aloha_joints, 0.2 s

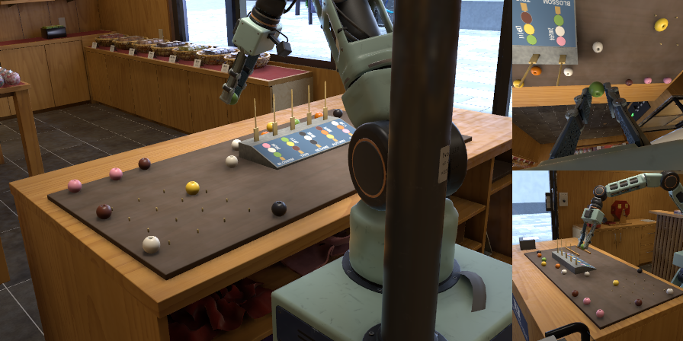R joints 17 36 -17 72 39 59 113, 672 -214 190, 45 18 -87, -37 93 0, 28. Torso joints 300. Base. Camera -352 532 468, 74 -58 -35, -63 -77 -5
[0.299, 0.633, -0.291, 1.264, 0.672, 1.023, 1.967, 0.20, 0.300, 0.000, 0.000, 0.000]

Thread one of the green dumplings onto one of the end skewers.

[0.364, 0.652, -0.311, 1.188, 0.676, 1.089, 1.971, 0.16, 0.300, 0.000, 0.000, 0.000]
